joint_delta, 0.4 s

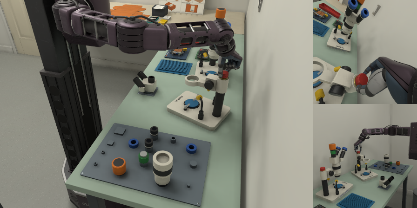R joints 91 28 -93 61 110 -57 -30, 626 -74 212, -3 -2 -100, 52 85 -3, 16, tips 13 19 105, 13 58 105, 6 38 58, -8 35 52, -19 34 47. Torso joints 690. Base. Camera 619 -914 651, -23 78 -59, 96 29 0

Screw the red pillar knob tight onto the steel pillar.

R501500500500500499501506t499496500i502505500m500500499l500500500 B500500500
